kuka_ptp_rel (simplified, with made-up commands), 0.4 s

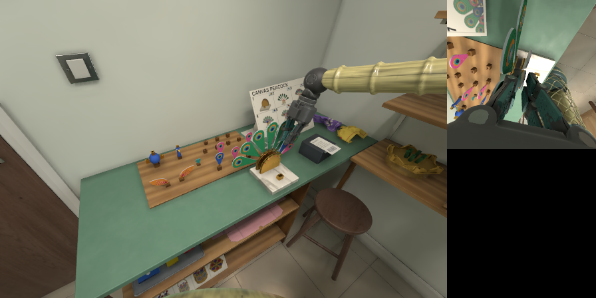R joints 131 46 43 98 -45 -71 91, 736 -264 167, -14 27 -95, -86 -50 -1, 13. Torso joints 497. Base. Head 0 39. Camera 136 -1 596, 78 0 -63, 0 -100 0

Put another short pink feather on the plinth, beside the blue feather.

PTP_REL {A1 1.04, A2 0.26, A3 -0.15, A4 -1.11, A5 0.67, A6 -1.67, A7 -0.94}
